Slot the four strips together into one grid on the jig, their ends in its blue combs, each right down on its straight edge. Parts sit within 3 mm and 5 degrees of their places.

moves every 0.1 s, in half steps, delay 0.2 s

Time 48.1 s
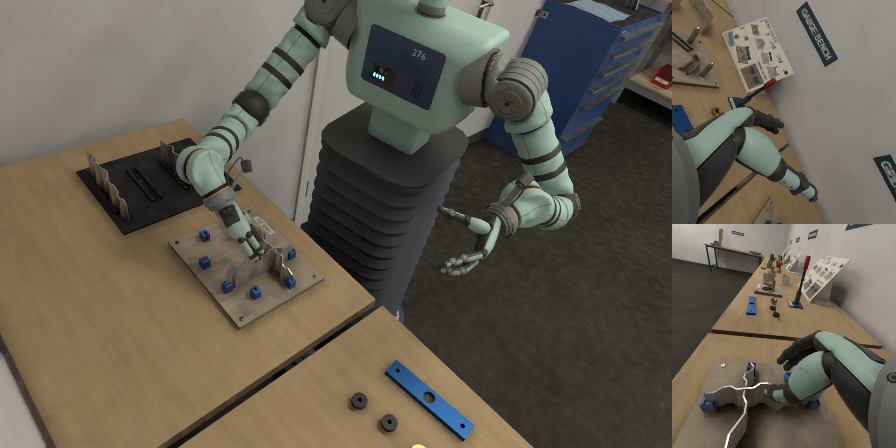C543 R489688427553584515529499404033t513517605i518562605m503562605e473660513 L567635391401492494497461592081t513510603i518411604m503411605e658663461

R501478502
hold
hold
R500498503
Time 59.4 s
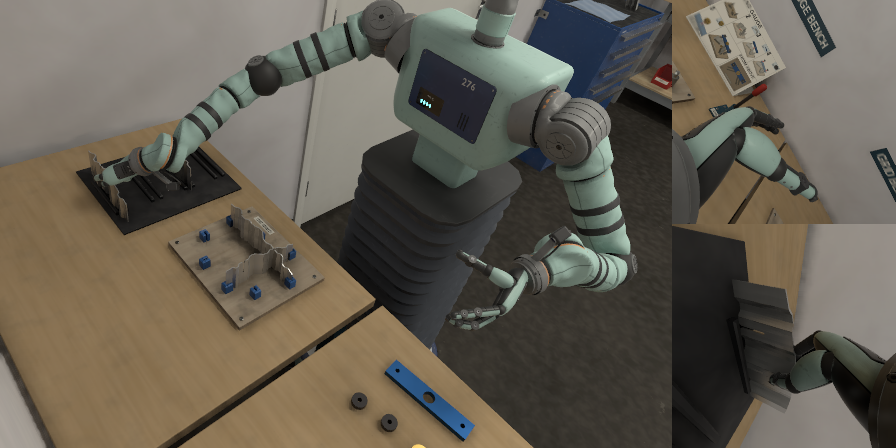C543 R394702479449564557426501433000t513533605i518543604m504543603e479640518 L569635366401492513515461591081t513510603i518411604m503411605e671663416

hold
R501490501
R501480501499502501500
R501460501
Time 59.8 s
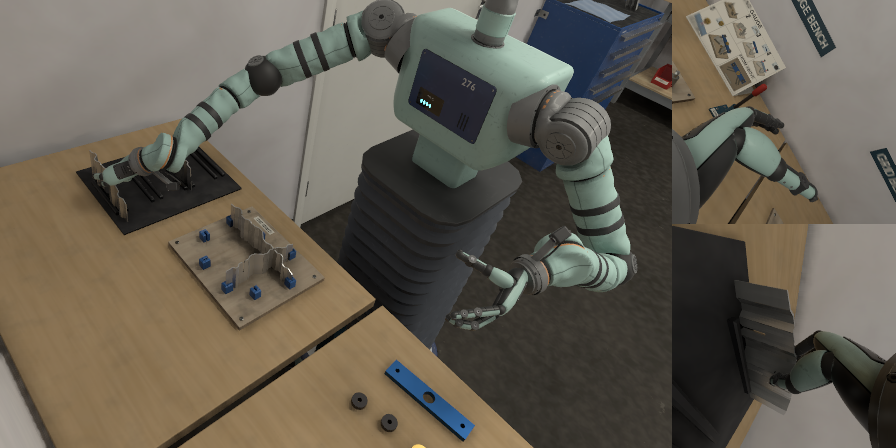C543 R394702479449564557426501433000t512532605i517542603m501543602e479640518 L569635366401492513515461591081t513510603i518411604m503411605e671663416

R501440501
R501426501i500492497m502495497
R501424501t500517493e484464529
R500438503
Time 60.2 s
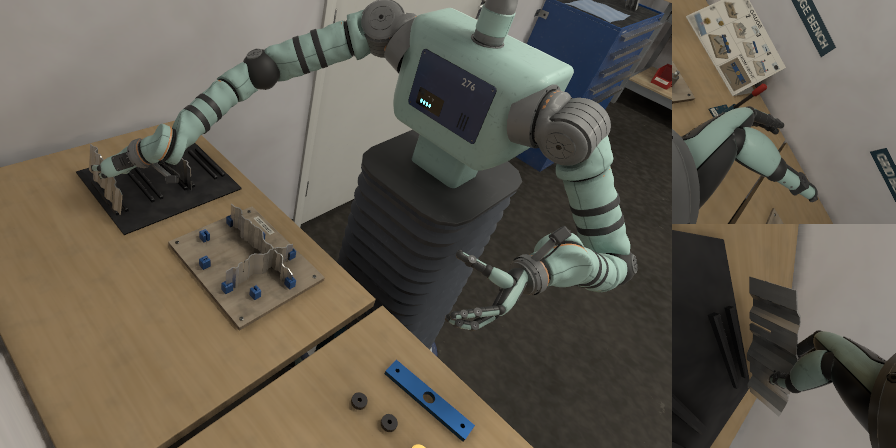C543 R394694479449564557425500434000t514533605i517543604m502541601e477637523 L568635366401492513515461591081t513510603i518411604m503411605e671663416

R500458503
R501478501
hold
R501496501
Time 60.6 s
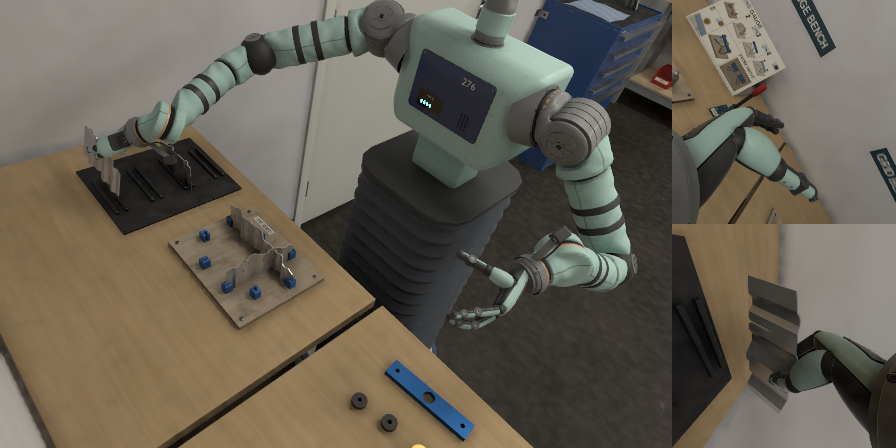C543 R394681479449564557425500434000t514533605i518544604m503541601e475631528 L569635366401492513515461591081t513510603i518411604m503411605e671663416

R501496501
R503496500
R513490495
R525484488501498499500
R543478477503498497500
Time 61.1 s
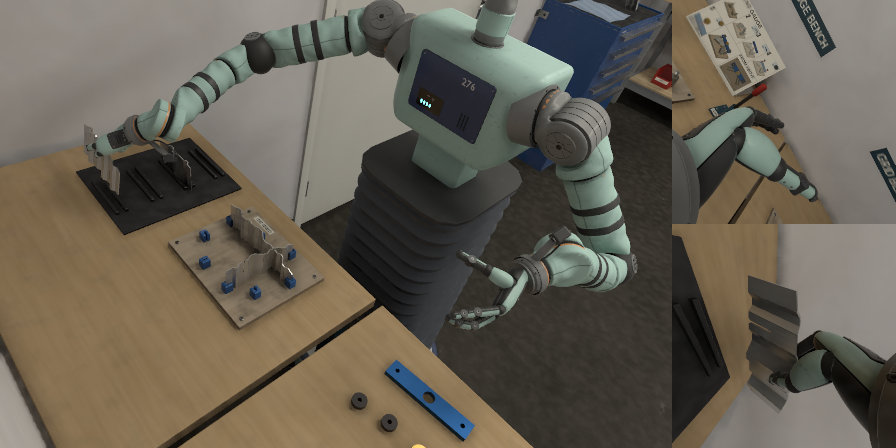C543 R394681479449564557425500434000t514533605i518544604m503541601e475631528 L568635366401492513515461591081t513510603i518411604m503411605e671663416

R562474465504500498500
R576476456506500497500
R586482451507498495500
R591490448508498497500e507518471
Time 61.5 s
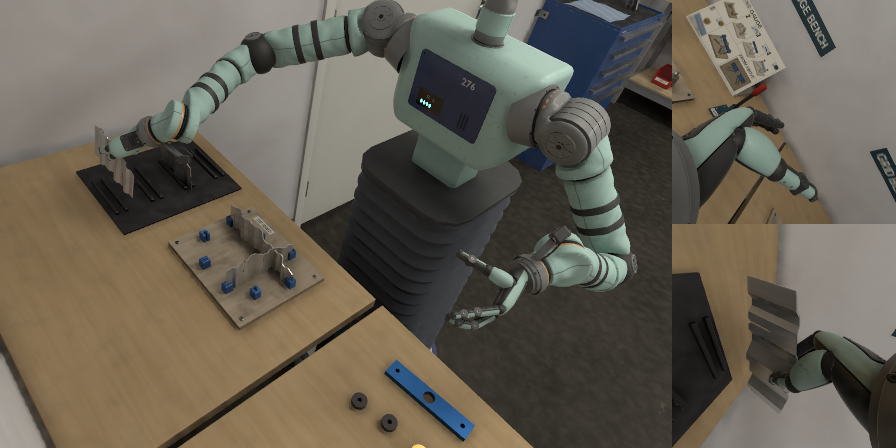C543 R405676473449563558426503433000t514533605i518543604m503541601e475631529 L568635366401492513515461591081t513510603i518411604m503411605e671663416

R591496445508500497500e511522461
R591498445507500495500e515528454
R592498446507500495500e520532451
R592498446508500497500e526534445
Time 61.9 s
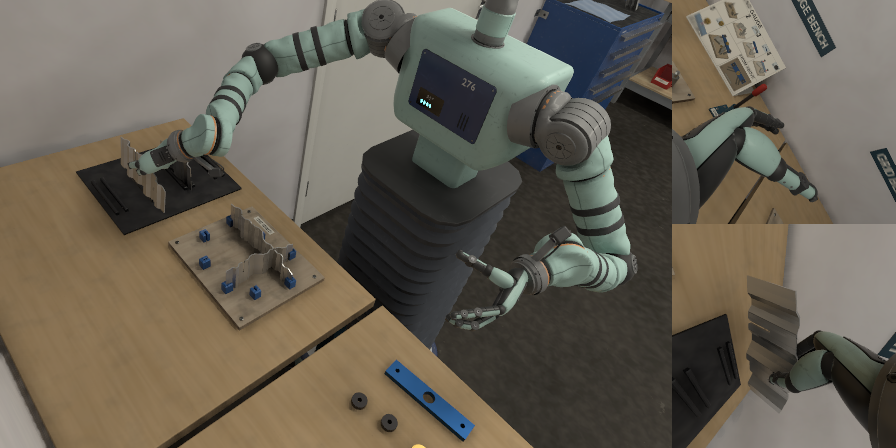C543 R424675461450562561427508432000t514533605i518544604m503541601e477635524 L569635366401492513515461591081t513510603i518411604m503411605e671664416

R594498445508500497500e530534441
R592500446508500497500
R591502448507498495500
R591506448506498497500
